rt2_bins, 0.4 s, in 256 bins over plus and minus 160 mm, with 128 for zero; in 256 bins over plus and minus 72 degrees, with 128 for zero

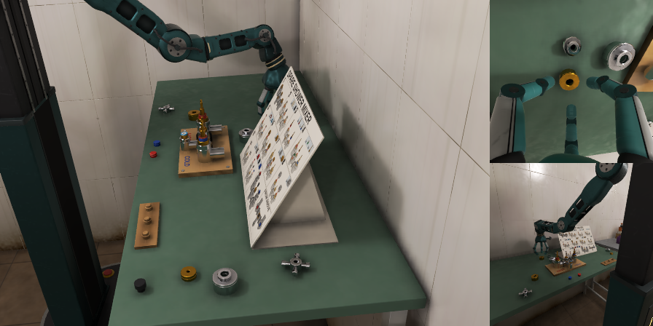R 575 181 911, -15 6 -99, -94 31 16, 59, tips 0 -39 153, 32 18 153, -32 19 153. Base. Camera 519 -1222 1544, -3 86 -50, 100 0 -5

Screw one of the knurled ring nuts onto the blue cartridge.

0 127 128 120 128 127 129 171 128 132 127 127 127 128 131 126 127 128 128 128
